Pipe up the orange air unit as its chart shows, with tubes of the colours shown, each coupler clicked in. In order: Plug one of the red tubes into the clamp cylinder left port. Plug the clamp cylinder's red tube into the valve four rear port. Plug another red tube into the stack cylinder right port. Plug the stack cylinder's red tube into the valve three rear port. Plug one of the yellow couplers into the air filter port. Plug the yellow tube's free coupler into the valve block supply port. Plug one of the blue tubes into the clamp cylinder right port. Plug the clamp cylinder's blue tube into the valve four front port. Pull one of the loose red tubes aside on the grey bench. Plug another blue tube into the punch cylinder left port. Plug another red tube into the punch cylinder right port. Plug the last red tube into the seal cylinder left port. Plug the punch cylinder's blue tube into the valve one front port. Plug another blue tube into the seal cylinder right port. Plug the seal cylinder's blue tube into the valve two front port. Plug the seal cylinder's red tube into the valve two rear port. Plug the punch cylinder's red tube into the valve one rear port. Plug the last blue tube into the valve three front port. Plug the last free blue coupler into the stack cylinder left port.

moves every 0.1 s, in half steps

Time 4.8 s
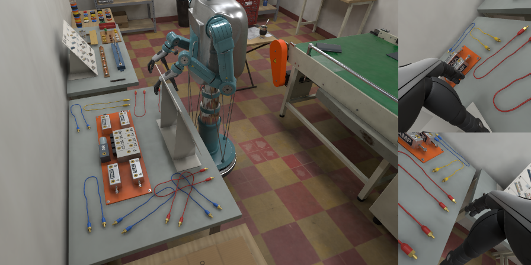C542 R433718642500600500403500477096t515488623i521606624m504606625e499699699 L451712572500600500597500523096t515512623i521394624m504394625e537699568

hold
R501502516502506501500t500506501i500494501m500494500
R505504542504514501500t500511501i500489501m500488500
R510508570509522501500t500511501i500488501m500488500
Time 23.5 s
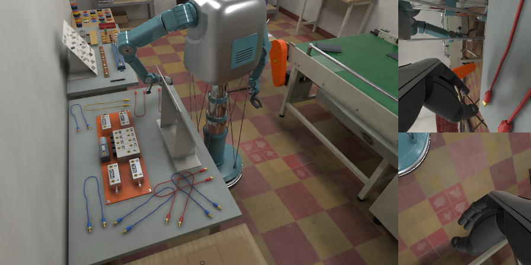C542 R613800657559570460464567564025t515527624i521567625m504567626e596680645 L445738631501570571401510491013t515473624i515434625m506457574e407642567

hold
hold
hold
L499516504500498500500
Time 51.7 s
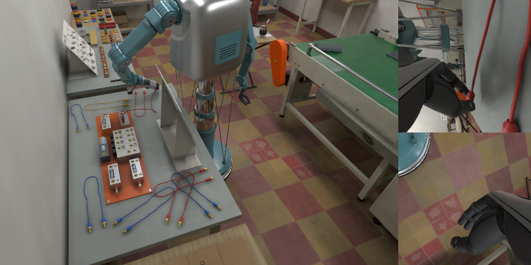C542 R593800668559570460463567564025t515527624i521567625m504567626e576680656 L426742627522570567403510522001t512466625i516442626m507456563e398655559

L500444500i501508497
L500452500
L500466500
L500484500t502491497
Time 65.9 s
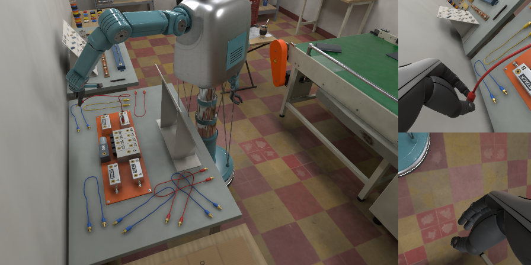C542 R578800670567570476449567553025t515527624i521567625m504567626e563680651 L354692513485599497554506416002t511466625i517442626m507455563e419593492

L531542500514472476500
L530540497516472477500
L528538496517472480500
L529540494517472480500
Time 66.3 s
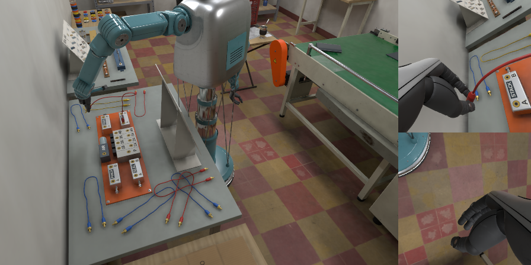C542 R578800670567570476449567553025t515527624i521567625m504567626e563680651 L361701513500600507571505430002t511466625i517442626m507455563e418598491

L529538494519472481500
L531538495520472482500
L530536492522470483500
L530534490522470483500
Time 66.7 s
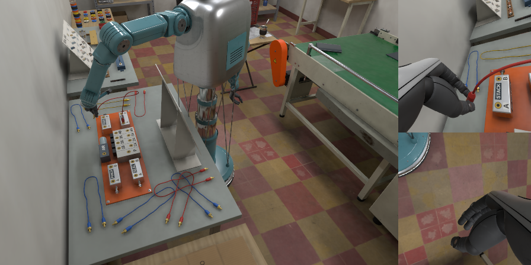C542 R578800670567570476449567553025t515527624i521567625m504567626e563680651 L368709512511597523585503447002t511466625i517442626m507455563e419604490

L528534491523472486500
L528532491524472487500
L528530491524472487500
L527528490525472489500
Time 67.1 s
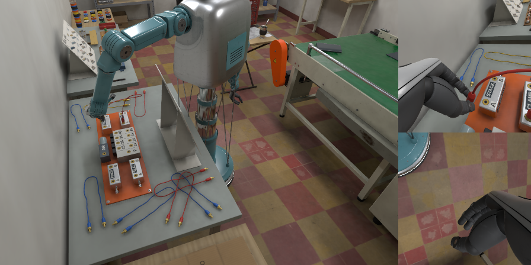C542 R578800670567570476449567553025t515527624i521567625m504567626e563680651 L374715511514590542594501466002t511466625i517443626m507455563e419611489

L527528490524472491500
L527526490526472492500
L526524492527470493500
L523522493526470495500t503490497
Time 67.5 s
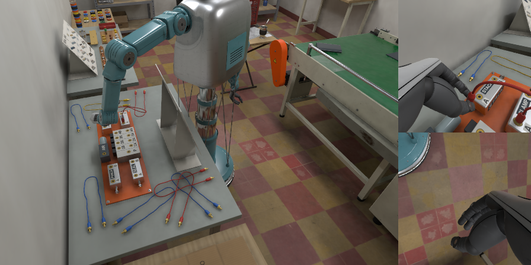C542 R578800670567570476449567553025t515527624i521567625m504567626e563680651 L379720510508579561599500486002t511466625i517443626m507455563e421619489

L523522493525472497500
L525524497520478498500
L528524500514486499500
L518516501507492500500
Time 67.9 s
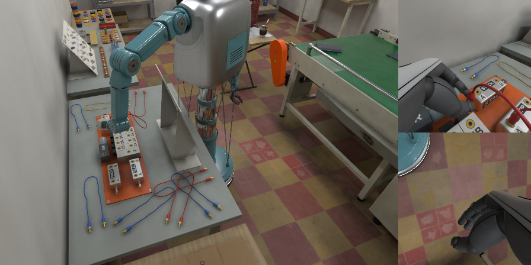C542 R578800670567570476449567553025t515527624i521567625m504567626e563680651 L384724509499569572600499502001t512465625i517442626m507455563e424626488

hold
hold
hold
L500500500
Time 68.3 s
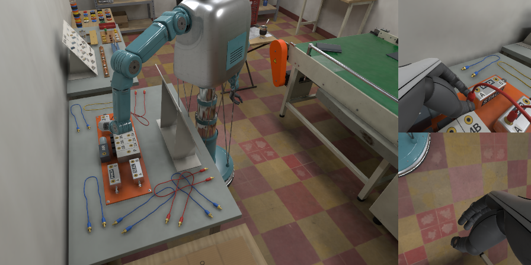C542 R578800670567570476449567553025t515527624i521567625m504567626e563680651 L385725510498568573600499504001t512465625i517442626m507455563e424627488

hold
hold
hold
hold
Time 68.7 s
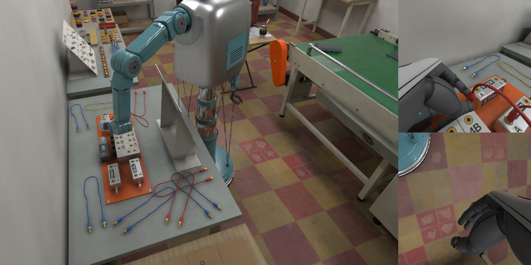C542 R578800670567570476449567553025t515527624i521567625m504567626e563680651 L385725510498568573600499504001t512465625i517442626m507455563e424627488

hold
L506512501501500494500t504490497
L512522500503500488500t504489497i501510497
L513526498504500486500
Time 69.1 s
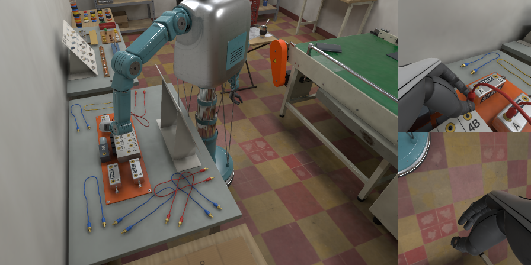C542 R578800670567570476449567553025t515527624i521567625m504567626e563680651 L386727510501568574600495504001t512465625i517442626m507455563e425629489

L510522499503500488500
L507512500
hold
L500500500
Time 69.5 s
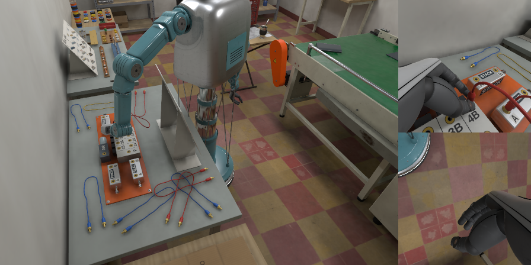C542 R578800670567570476449567553025t515527624i521567625m504567626e563680651 L388730510505567575599489503001t512466625i516442626m507455563e425631489

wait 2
L500500500
hold
L501502498500500504500
L501504498499500509500
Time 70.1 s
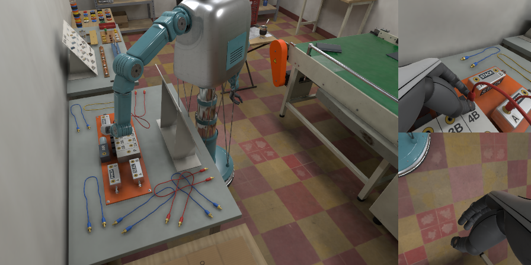C542 R578800670567570476449567553025t515527624i521567625m504567626e563680651 L387730509504567574599490503001t512466625i516442626m507455563e426632489

hold
L500504500
L500506500
L500508500
